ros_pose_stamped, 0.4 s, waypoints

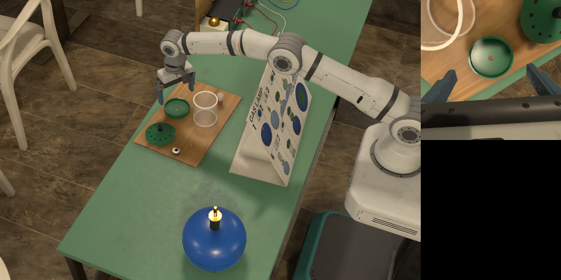R 807 -20 87, 0 0 -100, 57 82 0, 110. Base. Camera 227 1174 1414, 23 -60 -76, -93 -37 1
pose: {position: {x: 0.8073, y: -0.0195, z: 0.0866}, orientation: {x: 0.301, y: 0.954, z: -0.001, w: 0.001}}
gripper: {position: 0.1100}
base: {forward: 0.0000, left: 0.0000, turn_left: 0.000}

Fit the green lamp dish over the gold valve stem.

pose: {position: {x: 0.8079, y: -0.0186, z: 0.0249}, orientation: {x: 0.301, y: 0.954, z: -0.001, w: 0.002}}
base: {forward: -0.0001, left: 0.0000, turn_left: 0.000}
